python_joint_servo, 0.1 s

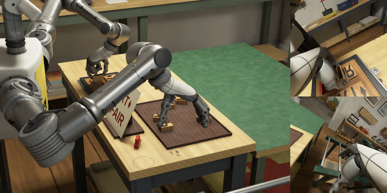R joints 61 91 -30 103 -93 82 -151, 560 -387 267, 0 0 -100, 100 0 0, 104, tips 9 -10 133, 25 112 135, 7 113 135, -11 113 131. L joints 87 104 -93 138 122 -96 -112, 312 450 65, 2 22 -98, 95 29 8, 29, tips 13 -19 134, 17 -79 135, 7 -48 68, -11 -47 60. Torso joints 635. Base. Camera 355 -1580 928, 8 90 -44, 100 -9 0
right.servo_j([1.063, 1.596, -0.530, 1.793, -1.619, 1.431, -2.627])
right.gripper.move(0.104)
right.move_thumb(0.009, -0.010, 0.133)
right.move_index(0.025, 0.112, 0.135)
right.move_middle(0.007, 0.113, 0.135)
right.move_ring(-0.011, 0.113, 0.131)
left.servo_j([1.518, 1.810, -1.620, 2.412, 2.126, -1.674, -1.947])
left.gripper.move(0.029)
left.move_thumb(0.013, -0.019, 0.134)
left.move_index(0.017, -0.079, 0.135)
left.move_middle(0.007, -0.048, 0.068)
left.move_ring(-0.011, -0.047, 0.060)
torso.move(0.635)
base.move(0.000, 0.000, 0.000)

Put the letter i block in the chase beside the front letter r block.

right.servo_j([1.063, 1.597, -0.530, 1.794, -1.618, 1.431, -2.626])
left.servo_j([1.514, 1.807, -1.622, 2.412, 2.122, -1.673, -1.947])
left.gripper.move(0.013)
left.move_thumb(0.015, -0.040, 0.130)
left.move_index(0.019, -0.059, 0.130)
